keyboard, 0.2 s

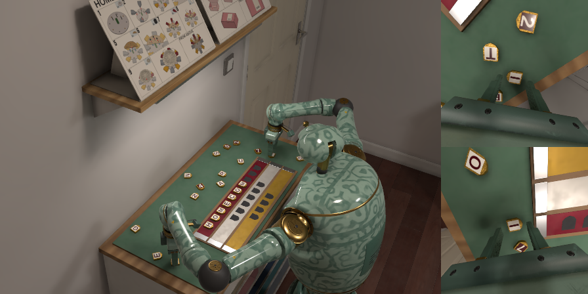R 284 1361 1774, 0 100 0, -43 0 -90, 51. L -125 1361 1135, 0 100 -1, 15 -1 -99, 51. Base. Camera 1407, 2 61 80, 100 -3 0

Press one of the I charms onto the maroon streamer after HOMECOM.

R> a1 f3
